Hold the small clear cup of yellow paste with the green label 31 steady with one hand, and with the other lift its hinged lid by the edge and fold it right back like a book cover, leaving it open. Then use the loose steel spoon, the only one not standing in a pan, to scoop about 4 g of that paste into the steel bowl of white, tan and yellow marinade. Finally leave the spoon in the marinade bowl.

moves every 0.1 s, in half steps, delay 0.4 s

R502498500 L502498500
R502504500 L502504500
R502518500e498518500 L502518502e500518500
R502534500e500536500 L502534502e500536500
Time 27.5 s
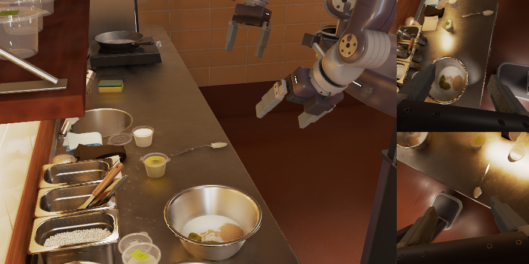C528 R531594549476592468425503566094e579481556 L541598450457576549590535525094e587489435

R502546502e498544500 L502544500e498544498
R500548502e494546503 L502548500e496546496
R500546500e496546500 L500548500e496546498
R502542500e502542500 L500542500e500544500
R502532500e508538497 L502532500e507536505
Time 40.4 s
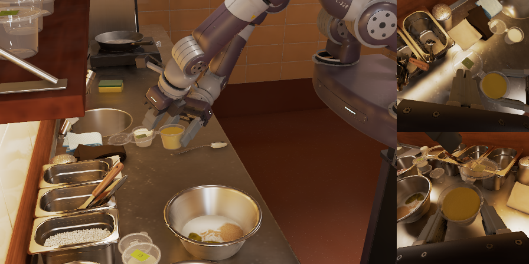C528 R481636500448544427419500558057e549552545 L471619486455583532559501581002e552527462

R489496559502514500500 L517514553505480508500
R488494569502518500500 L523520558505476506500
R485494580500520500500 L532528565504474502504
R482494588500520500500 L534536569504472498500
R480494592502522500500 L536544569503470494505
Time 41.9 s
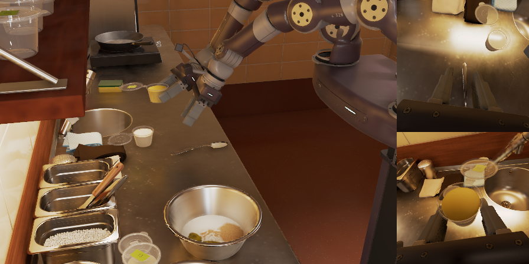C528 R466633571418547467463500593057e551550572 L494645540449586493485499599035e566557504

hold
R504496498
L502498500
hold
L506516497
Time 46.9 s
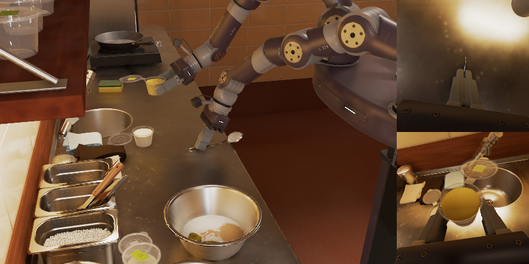C528 R464633583415548476472500596057e551551576 L502671546458590487471500596001e566580511

L483484447480518498500
L485492439476520496500
L486494437474520496500
L486496437472522496500
L487494439474522496500
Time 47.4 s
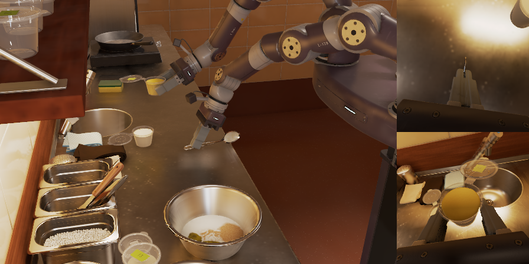C528 R464633583415548476472500596057e551551576 L498666539458589483478508597001e564576510

L487496441474520498500
L490504455480514500500
L495514470488508499500
L501516486494504499500
L502514496498502500500
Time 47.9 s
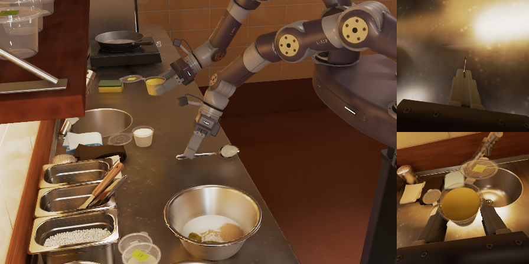C528 R464633583415548476472500596057e551551576 L493665523456585470499533594001e561573505

hold
hold
hold
L504498498500500500518
hold
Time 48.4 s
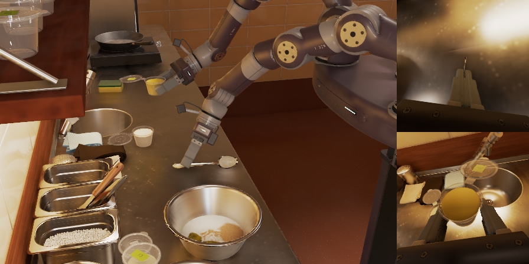C528 R464633583415548476472500596057e551551576 L491669517454582466505541591001e560577504

hold
hold
L502502500502500500507
L502494500512500499500
L504486502522500500509
L510472501530500499500
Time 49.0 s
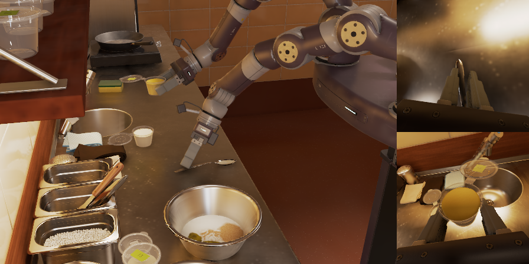C528 R464633583415548476472499596057e551551576 L492669517454582466505541591018e560577504

L522464498534500499504
R504494496500502500500 L544460498534500499500
L562464499530500497503e535436467
L562468501526500498500
R504498500 L550476500520500498500
